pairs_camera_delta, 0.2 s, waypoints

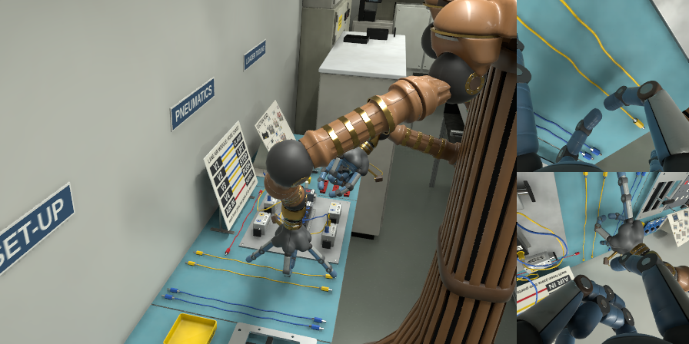R 239 60 1659, -66 75 -5, -56 -53 -64, 0, tips 0 29 136, 30 0 179, 0 -24 90, -30 0 179. L 107 333 1625, -2 90 44, 26 -42 87, 12, tips 0 16 163, 145 0 159, 0 -16 163, -146 0 158. Base. Camera 1071, 2 -90 -44

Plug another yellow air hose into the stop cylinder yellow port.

R: position x=+0 y=+0 z=+0 rotation rx=+0.2 ry=+0.0 rz=-0.1 thumb thumb_x=+0 thumb_y=+8 thumb_z=-18 index index_x=+1 index_y=+0 index_z=+0 middle middle_x=+0 middle_y=+1 middle_z=+13 ring ring_x=+1 ring_y=+0 ring_z=+0 | L: position x=+1 y=+31 z=+16 rotation rx=-0.3 ry=+4.4 rz=+2.7 grip=+1 thumb thumb_x=+0 thumb_y=+0 thumb_z=+0 index index_x=+2 index_y=+0 index_z=-2 middle middle_x=+0 middle_y=+0 middle_z=+0 ring ring_x=+0 ring_y=+0 ring_z=+0 | base forward=+0 left=+0 turn_left=+0.0
